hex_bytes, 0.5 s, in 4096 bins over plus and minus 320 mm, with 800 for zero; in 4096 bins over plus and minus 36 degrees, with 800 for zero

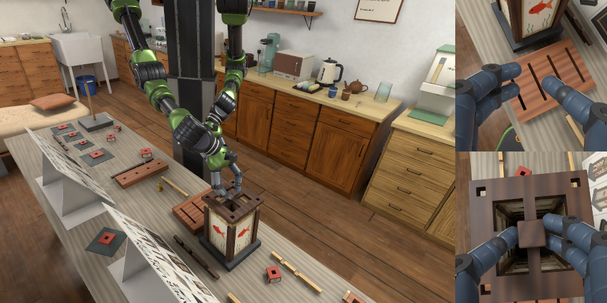R 35 548 620, 36 84 -41, -73 -2 -68, 21, tips 0 -19 145, 12 19 146, -12 19 146. L -31 575 836, 15 77 -62, -97 0 -23, 21, tips 0 20 145, 12 -18 147, -12 -18 146. Base. Camera 795, 2 54 84, 100 -4 0

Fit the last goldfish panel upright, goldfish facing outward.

7BC7FC866800800800F3A800800800800800800800800800800800800800800800D46800800800800800800800800800800800800
